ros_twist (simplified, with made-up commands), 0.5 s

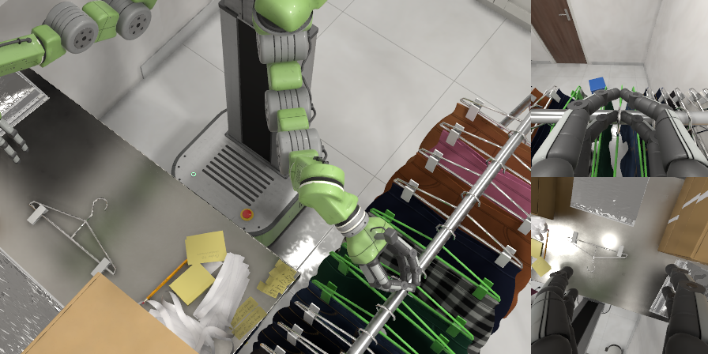R 671 -212 354, 9 12 -99, 30 -95 -9, 126, tips 18 -74 147, 18 74 147, -18 74 147, -18 -74 147. L 421 764 582, 0 85 -53, 100 -1 0, 0, tips 18 7 146, 18 -6 146, -18 -7 145, -18 7 145. Camera 944 830 1905, -36 -28 -89, -63 78 1

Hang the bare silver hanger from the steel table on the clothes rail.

right_twist: {linear: {x: 0.000, y: 0.000, z: 0.000}, angular: {x: 0.00, y: 0.00, z: 0.00}}
right_gripper: {position: 0.126}
right_thumb: {thumb_x: 0.000, thumb_y: 0.000, thumb_z: 0.000}
right_index: {index_x: 0.000, index_y: 0.000, index_z: 0.000}
right_middle: {middle_x: 0.000, middle_y: 0.000, middle_z: 0.000}
right_ring: {ring_x: 0.000, ring_y: 0.000, ring_z: 0.000}
left_twist: {linear: {x: 0.000, y: 0.000, z: 0.000}, angular: {x: 0.00, y: 0.00, z: 0.00}}
left_gripper: {position: 0.052}
left_thumb: {thumb_x: 0.000, thumb_y: 0.053, thumb_z: 0.002}
left_index: {index_x: 0.000, index_y: -0.056, index_z: 0.002}
left_middle: {middle_x: 0.000, middle_y: -0.052, middle_z: 0.002}
left_ring: {ring_x: 0.000, ring_y: 0.052, ring_z: 0.002}
